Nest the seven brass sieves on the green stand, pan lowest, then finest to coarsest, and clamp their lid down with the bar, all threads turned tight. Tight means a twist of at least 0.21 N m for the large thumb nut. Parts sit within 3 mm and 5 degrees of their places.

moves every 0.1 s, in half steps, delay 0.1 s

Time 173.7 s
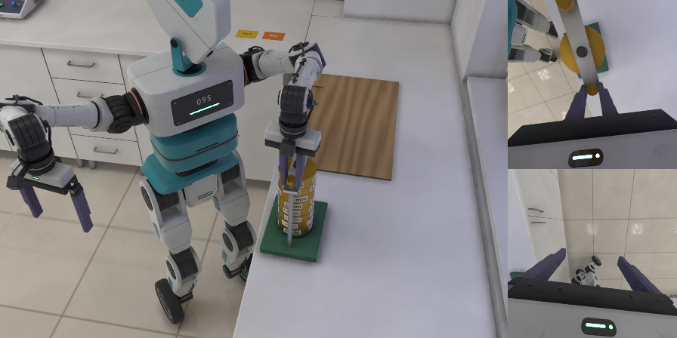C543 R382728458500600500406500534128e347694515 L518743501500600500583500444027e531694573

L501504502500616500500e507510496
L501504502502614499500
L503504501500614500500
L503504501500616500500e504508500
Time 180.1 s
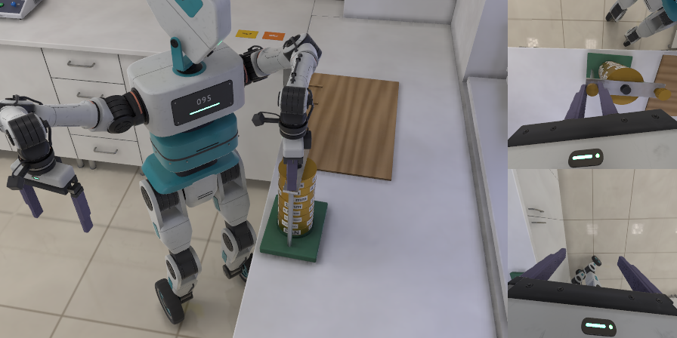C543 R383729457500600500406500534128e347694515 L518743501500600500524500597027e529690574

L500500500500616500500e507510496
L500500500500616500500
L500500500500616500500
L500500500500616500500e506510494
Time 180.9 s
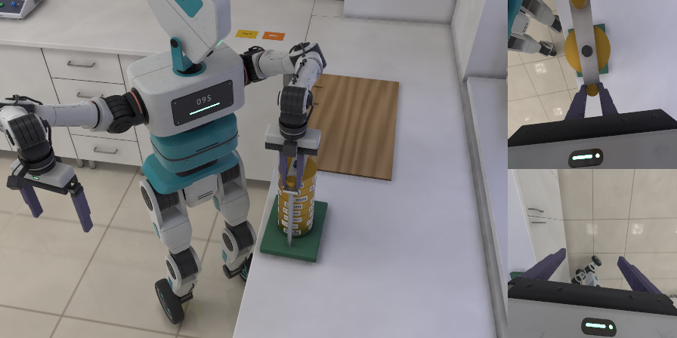C543 R383728457500600500406500534128e347694515 L518744501500600500589500455027e532695573

L500500500500616500500e501508495
L500500500500616500500
L500500500500616500500
L500500500500616500500e502506496
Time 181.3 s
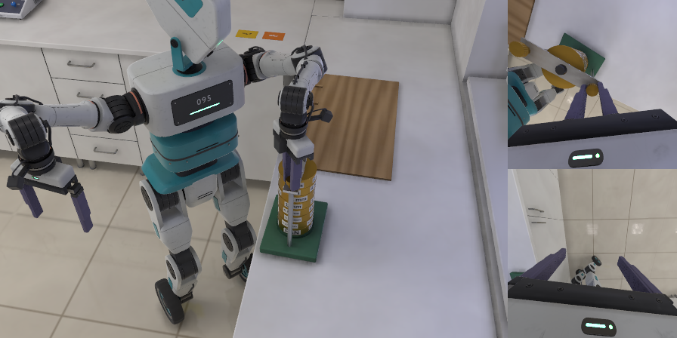C543 R383729457500600500406500534128e347694515 L518744501500600500510500401027e533698572

L500500500500616500500
L500500500500616500500
L500500500500616500500e501506497
L500500500500616500500
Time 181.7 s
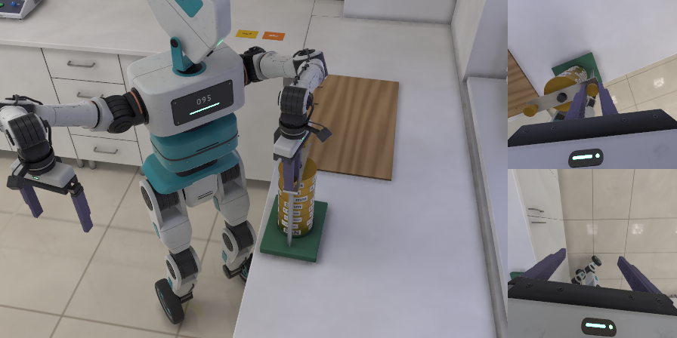C543 R383729457500600500406500534128e347694515 L518744501500600500437500422027e533699571

L500500500500616500500
L500500500500610500500e501504497
L500500500500568500500
L500500500500522500500
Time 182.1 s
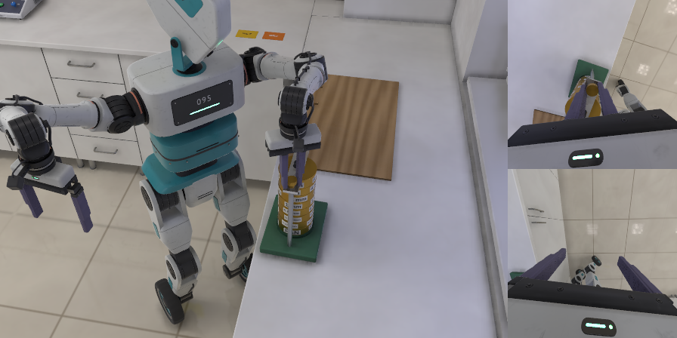C543 R383728457500600500406500534128e347694515 L518744501500600500400500493027e534700571

hold
hold
L500500500500500500510
L500500500500500500508
hold
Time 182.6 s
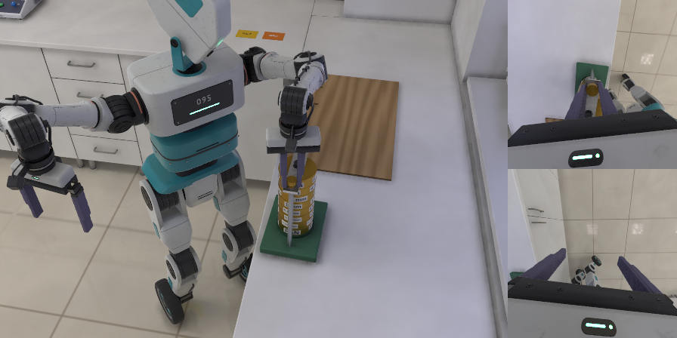C543 R383729457500600500406500534128e347694515 L518744501500600500400500497033e534700571

hold
L500500500500474500500
L500500500500426500500
L500500500500394500500e498492504
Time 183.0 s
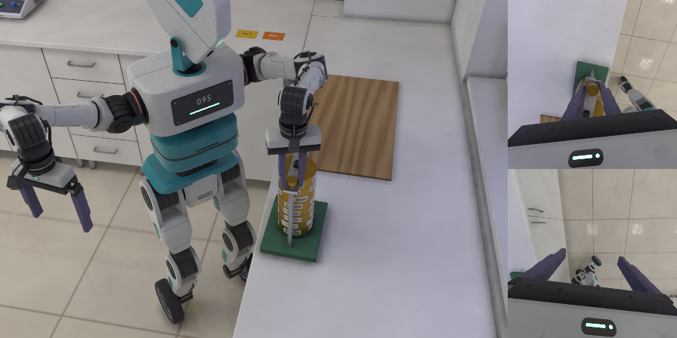C543 R383729457500600500406500534128e347694515 L518744501500600500408500460035e534700571

L500500500500386500500
L500498500500384500500
L500500500500384500500e498488504
L500500500500384500500
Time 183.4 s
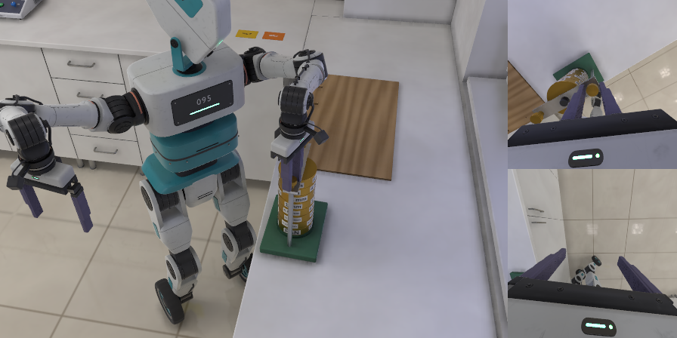C543 R383728457500600500406500534128e347694515 L518744501500600500462500407035e533698572

L500500500500384500500
L500500500500384500500e495490503
L500500500500384500500
L498500501500384500500
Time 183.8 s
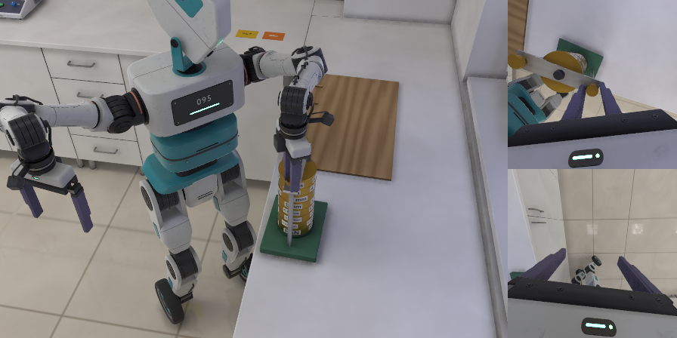C543 R383729457500600500406500534128e347694515 L518744501500600500558500419035e532696573

L500500500500384500500e495488503
L500500500500384500500
L500500500500384500500e492488502
L500500500501384502500
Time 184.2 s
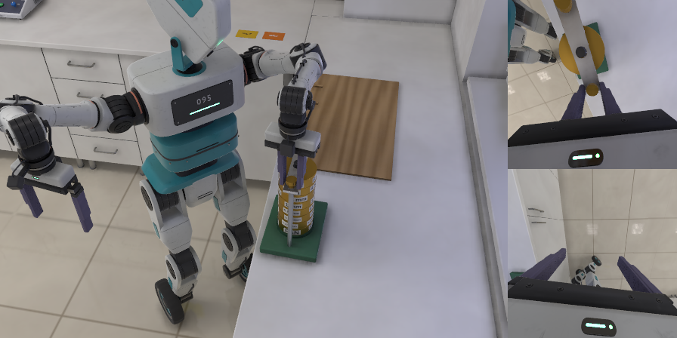C543 R383729458500600500406500534128e347694515 L518744501501600500599499483035e531694573

L500498500501384502500e493488504
L500500500500384500500
L500500500500384500500
L500500500500384500500e491488505
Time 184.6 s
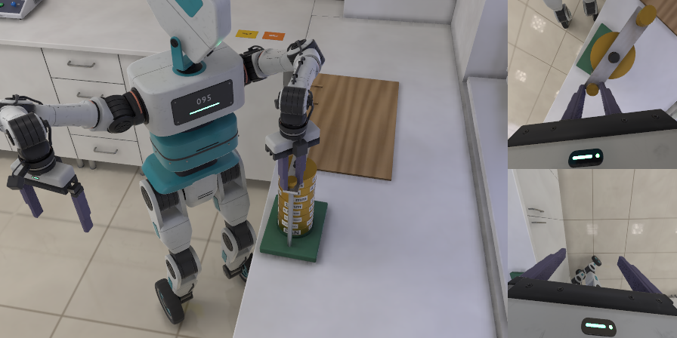C543 R383728458500600500406500534128e347694515 L518744501500600500575500566035e530692574

L500500500500384500500
L500500500500384500500e491486505
L500500500500384500500
L500500500500384500500e490486506
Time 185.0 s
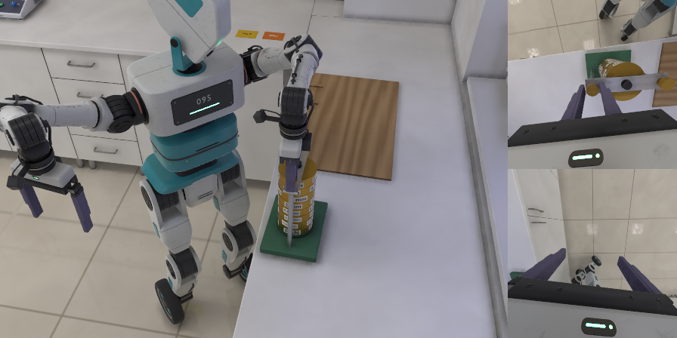C543 R383728458500600500406500534128e347694515 L518744501500600500495500600035e528689575

L500500500500384500500
L500498500500384500500
L500500500500386500500e488486507
L500500500500412500478
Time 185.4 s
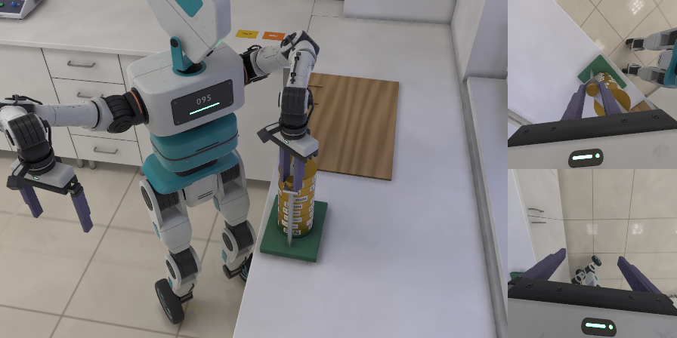C543 R383729457500600500406500534128e347694515 L518744501500600500419500559035e525686575

L498500501500458500500
L500500500
hold
hold
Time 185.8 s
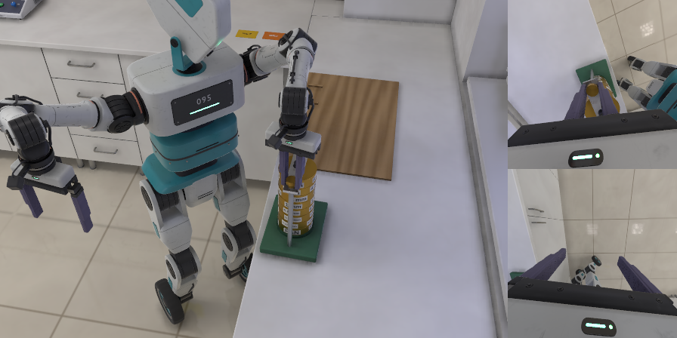C543 R383729457500600500406500534128e347694515 L518744501500600500410500543028e525685576

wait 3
L500500500500550500500
L500500500500598500500e510510501
L500500500498614501500
L500500500500616500500
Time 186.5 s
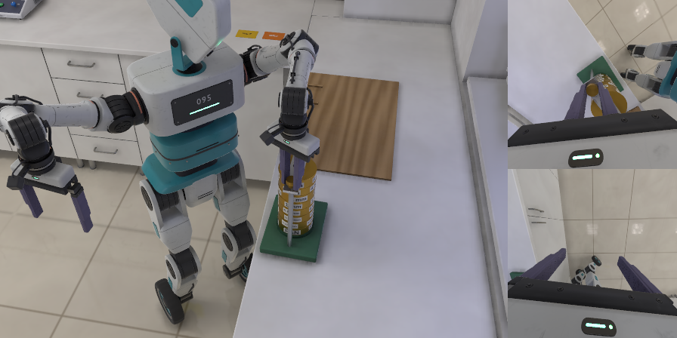C543 R383729457500600500406500534128e347694515 L518744501500600500440500580028e527687575

L500500500500616500500e510510497
L500500500500616500500
L500500500500616500500
L500500500500616500500e508512498
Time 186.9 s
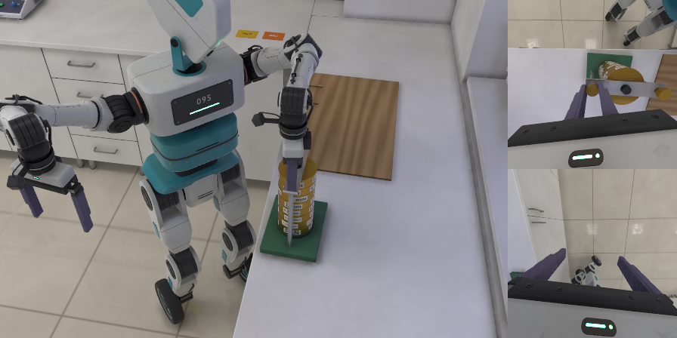C543 R383729457500600500406500534128e347694515 L518744502500600500536500593028e529690574

L500500500500616500500
L500500500501616502500e505510497
L500500500501616502500
L500500500500616500500
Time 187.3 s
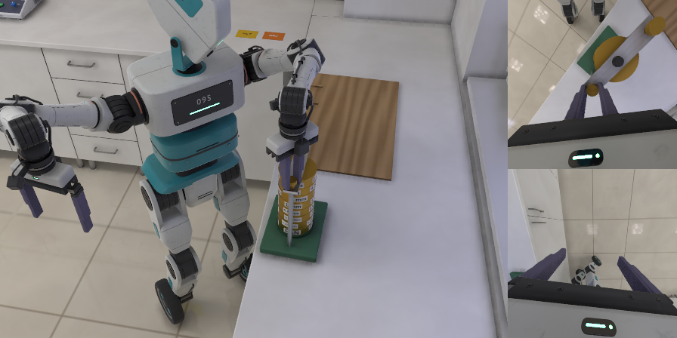C543 R383728458500600500406500534128e347694515 L518744502500600500595500531028e531693574

L500500500500616500500e505510497
L500500500500616500500
L500500500500616500500
L500500500500616500500e503508498
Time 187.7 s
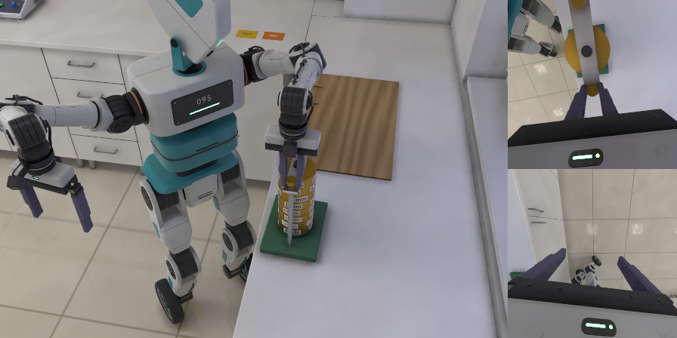C543 R383729457500600500406500534128e347694515 L518744502500600500589500455028e532696573

L500500500500616500500
L500500500500618500500
L500500500500618500500e503506498
L500500500500616500500
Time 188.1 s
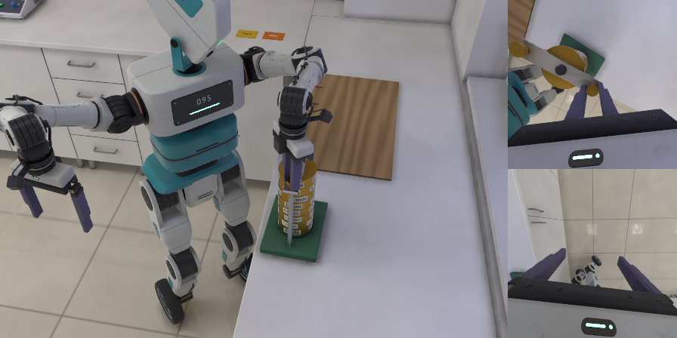C543 R383729457500600500406500534128e347694515 L518744501500600500520500402028e533697572

L500500500500616500500
L500500500500616500500e503508498
L498500501500616500500
L498500501500616500500
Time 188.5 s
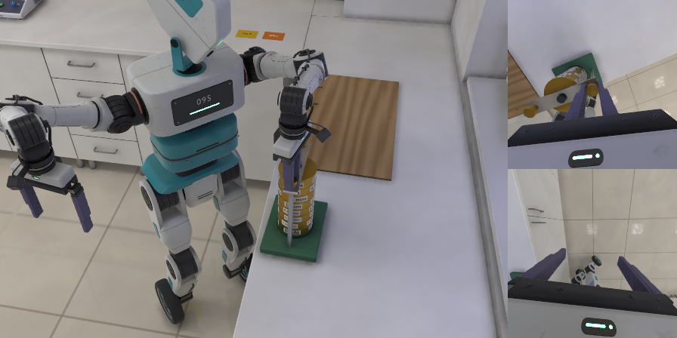C543 R383729457500600500406500534128e347694515 L518744501500600500437500423028e534699571

L498500501500616500500e502508496
L500500500500608500500
L500500500500568500500
hold
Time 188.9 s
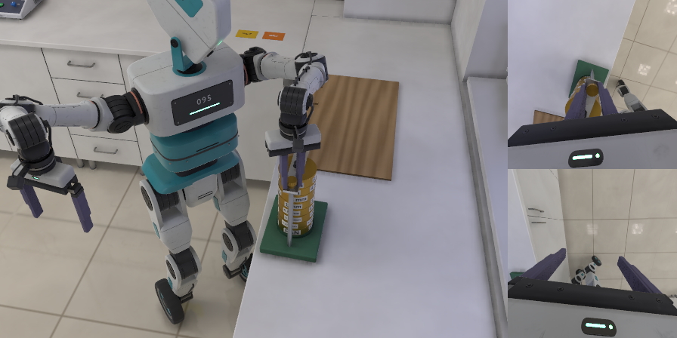C543 R383729457500600500406500534128e347694515 L518744501500600500400500493028e534701571

hold
hold
L500500500500500500510
L500500500500500500507
hold
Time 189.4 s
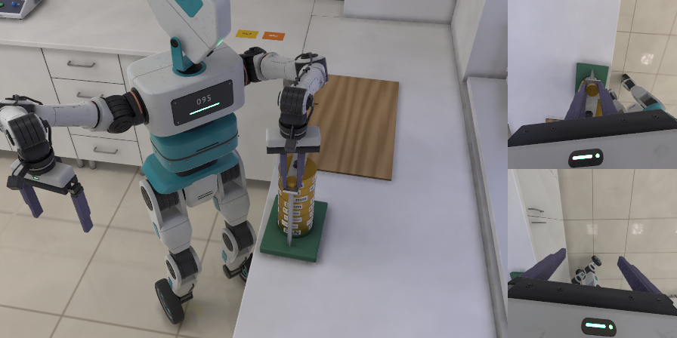C543 R383729457500600500406500534128e347694515 L518744501500600500400500497031e534701571

hold
L500500500500474500500e498492504
L500500500500426500500
L498498501500394500500
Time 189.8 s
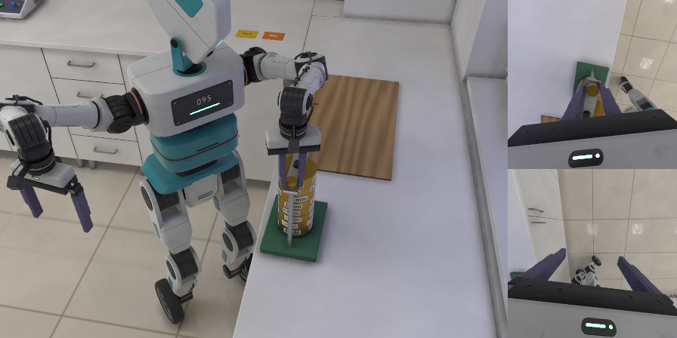C543 R383729457500600500406500534128e347694515 L518744501500600500404500471035e534700571

L500500500500386500500e498490504
L501500502500384500500
L500500500500384500500
L500500500501384502500e497490502
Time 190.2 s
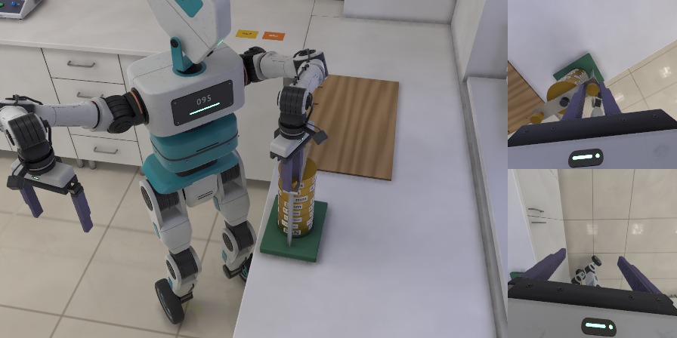C543 R383728458500600500406500534128e347694515 L518744502500600500462500408035e534699572

L500500500500384500500
L500500500500384500500
L500500500500384500500e496490505
L500500500500384500500
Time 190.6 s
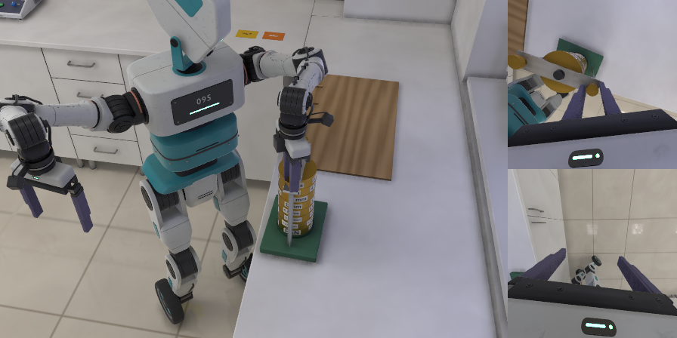C543 R383729457500600500406500534128e347694515 L518744501500600500548500412035e533696572

L498500501500384500500e493488504
L500500500500384500500
L500498500500384500500
L500500500500384500500e493488504
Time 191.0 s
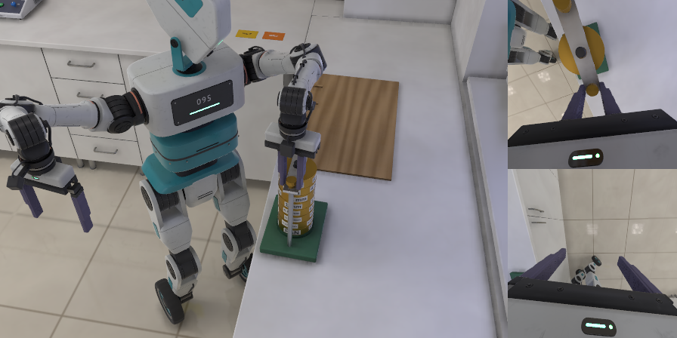C543 R383729457500600500406500534128e347694515 L518744502500600500598500482035e532694573

L501500502500384500500
L500500500500384500500e492486507
L500500500500384500500
L500498500500384500500
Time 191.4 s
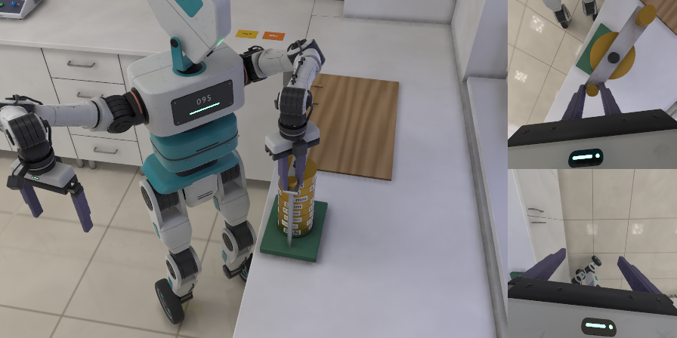C543 R383728457500600500406500534128e347694515 L518744502501600500575499566035e530691574

L500500500498384501500e494488506
L500502500498384501500
L498500501500386500500e491486505
L500500500501386502500
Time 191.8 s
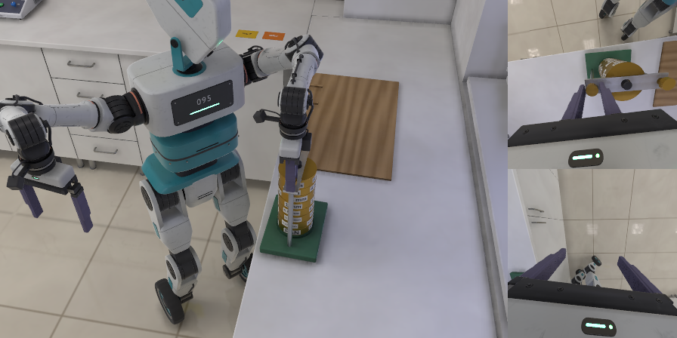C543 R383728458500600500406500534128e347694515 L518744502500600500497500600035e528689575

L500500500500384500500e489486504
L500500500500384500500
L500498500500384500500e485486506
L502498499500410500479
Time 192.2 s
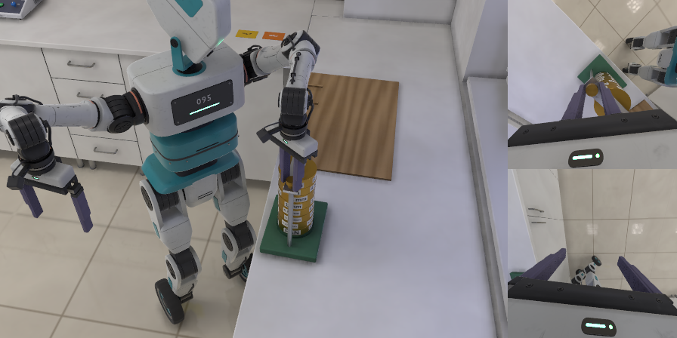C543 R383729457500600500406500534128e347694515 L518744502500600500420500560035e525686576

L500500500500458500500
hold
hold
hold
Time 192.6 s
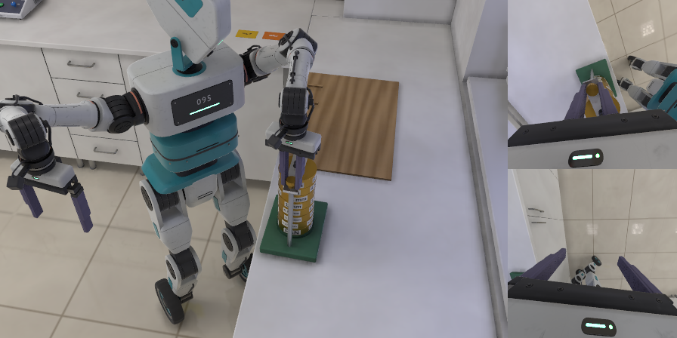C543 R383729457500600500406500534128e347694515 L518744502500600500410500544028e525685576

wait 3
L500500500500550500500
L500500500500600500500e512510500
L500500500500614500500
L498500501500614500500
